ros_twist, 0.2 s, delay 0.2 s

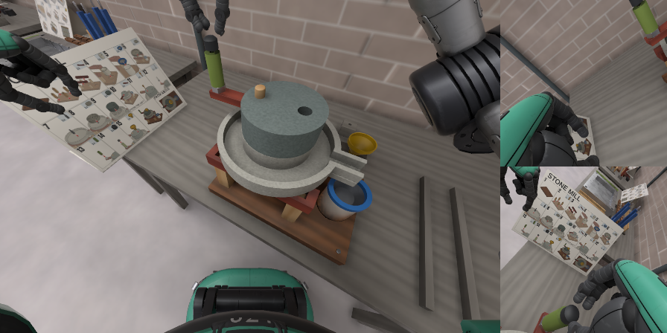R 523 65 381, -1 0 -100, 54 84 0, 22, tips 15 27 124, 23 64 125, 6 64 125, -10 40 66, -21 39 60. L 448 330 295, 23 -11 -97, -88 41 -26, 13, tips 15 -27 124, 15 -68 125, 7 -43 74, -10 -40 66, -22 -39 59. Base. Head 0 42. Camera 181 0 470, 57 0 -82, 0 -100 0

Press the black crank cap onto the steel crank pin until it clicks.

right_twist: {linear: {x: -0.001, y: 0.003, z: -0.002}, angular: {x: 0.00, y: 0.00, z: 0.00}}
right_gripper: {position: 0.011}
right_thumb: {thumb_x: 0.000, thumb_y: 0.012, thumb_z: 0.000}
right_index: {index_x: 0.000, index_y: -0.017, index_z: 0.000}
right_middle: {middle_x: 0.000, middle_y: -0.013, middle_z: 0.000}
right_ring: {ring_x: 0.000, ring_y: 0.000, ring_z: 0.000}
right_little: {little_x: 0.000, little_y: 0.000, little_z: 0.000}
left_twist: {linear: {x: 0.000, y: 0.000, z: 0.000}, angular: {x: 0.00, y: 0.00, z: 0.00}}
left_gripper: {position: 0.014}
left_thumb: {thumb_x: 0.000, thumb_y: 0.000, thumb_z: 0.000}
left_index: {index_x: 0.000, index_y: 0.000, index_z: 0.000}
left_middle: {middle_x: 0.000, middle_y: 0.000, middle_z: 0.000}
left_ring: {ring_x: 0.000, ring_y: 0.000, ring_z: 0.000}
left_little: {little_x: 0.000, little_y: 0.000, little_z: 0.000}
cmd_vel: {linear: {x: 0.000, y: 0.000}, angular: {z: 0.00}}
head: {pan: 0.00, tilt: 0.00}
